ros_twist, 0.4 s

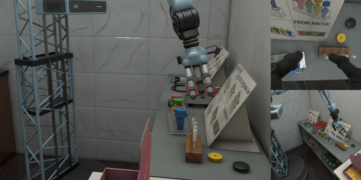R 842 -156 215, 27 2 -96, 27 -96 6, 60, tips 0 -43 176, 30 124 157, 0 41 178, -30 124 157. Camera 1111 -1269 527, -43 86 -27, 89 45 0

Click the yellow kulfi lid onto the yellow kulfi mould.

twist: {linear: {x: 0.141, y: -0.187, z: 0.043}, angular: {x: -0.02, y: 0.23, z: 0.32}}
gripper: {position: 0.060}
thumb: {thumb_x: 0.000, thumb_y: 0.000, thumb_z: 0.000}
index: {index_x: 0.000, index_y: 0.000, index_z: 0.000}
middle: {middle_x: 0.000, middle_y: 0.000, middle_z: 0.000}
ring: {ring_x: 0.000, ring_y: 0.000, ring_z: 0.000}
